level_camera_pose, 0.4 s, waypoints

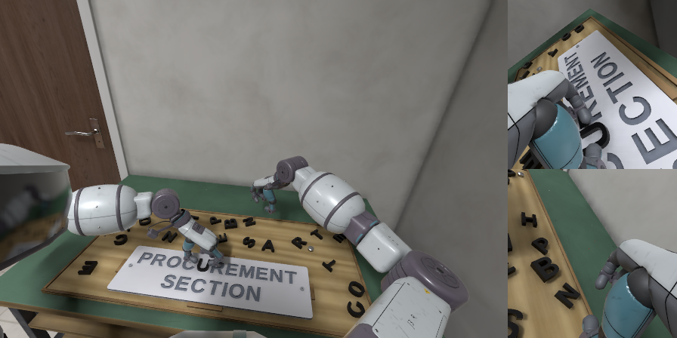R 62 569 773, 0 100 1, -58 -1 81, 28, tips 24 25 133, 25 92 135, 8 54 93. L -142 658 558, 0 100 0, -99 0 12, 22, tips 24 -29 134, 25 -85 136, 9 -56 78. Base. Camera 689, 2 46 89, 100 -5 0
R515642443500600501442499581028t500500500i500500500m500500500 L465664389500600500401500512022t500500500i500500500m500500500 B500500500

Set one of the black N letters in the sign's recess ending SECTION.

R479650434500600501422499563028m499500500 L432656408500600501404500472024t500501500i500498499m500501514
